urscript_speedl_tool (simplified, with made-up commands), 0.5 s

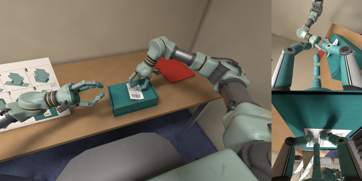R -3 439 438, -45 88 -13, -14 -22 -96, 20, tips 0 -17 146, 17 8 146, -16 9 146. L -146 328 308, 96 -2 29, 24 63 -74, 32, tips 0 24 147, 20 -12 146, -21 -12 147. Base. Head -17 47. Camera 1338, 0 74 68, 100 0 0

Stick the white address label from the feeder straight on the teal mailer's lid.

right: speedl(in_tool([0.000, 0.000, 0.000, 0.00, 0.00, 0.00]), a=5)
right: rq_move(205)
right: set_thumb([0.000, 0.000, -0.002])
right: set_index([-0.002, 0.003, 0.002])
right: set_middle([0.000, 0.000, 0.000])
left: speedl(in_tool([0.000, 0.000, 0.000, 0.00, 0.00, 0.00]), a=5)
left: rq_move(199)
left: set_thumb([0.000, 0.000, 0.000])
left: set_index([0.000, 0.000, 0.000])
left: set_middle([0.000, 0.000, 0.000])
set_base([0.000, 0.000, 0.000])
set_head([0.00, 0.00])
